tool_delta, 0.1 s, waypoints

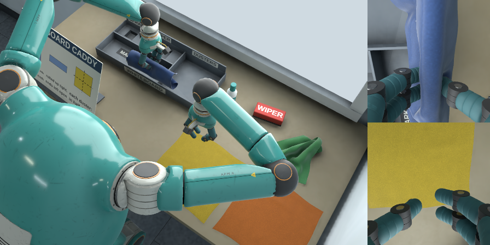R 83 1114 648, 0 100 -1, -80 0 60, 14, tips 0 -16 146, 12 15 147, -12 15 147. L -87 1128 952, 0 100 -1, -64 -1 -77, 8, tips 0 16 144, 12 -8 146, -12 -9 146. Base. Camera 1264, 2 85 53, 100 -3 0

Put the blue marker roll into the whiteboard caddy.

R500501500500500500499i500500500m500500500 L469487501500500501492t500491496i500509496m500509497 B500500500
